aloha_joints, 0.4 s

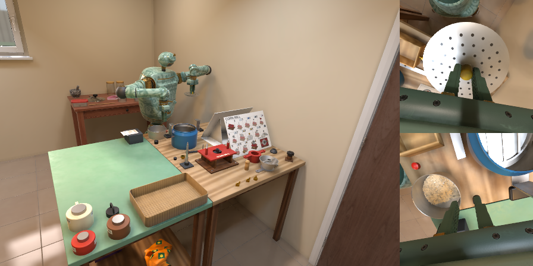R joints 105 85 -94 127 -123 109 -55, 375 -377 182, 1 2 -100, 87 -48 0, 28. L joints 121 37 -83 130 154 -115 121, 331 119 303, 0 0 -100, 20 98 0, 21. Torso joints 281. Base. Camera 1362 -1714 782, -41 82 -39, 88 47 6
[2.115, 0.650, -1.456, 2.269, 2.680, -1.999, 2.110, 0.19, 1.837, 1.484, -1.634, 2.208, -2.152, 1.908, -0.955, 0.26, 0.281, 0.000, 0.000, 0.000]

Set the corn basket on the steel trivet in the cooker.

[2.117, 0.650, -1.456, 2.270, 2.682, -1.999, 2.111, 0.00, 1.700, 1.562, -1.712, 2.284, -2.211, 1.717, -0.851, 0.26, 0.282, 0.000, 0.000, 0.000]
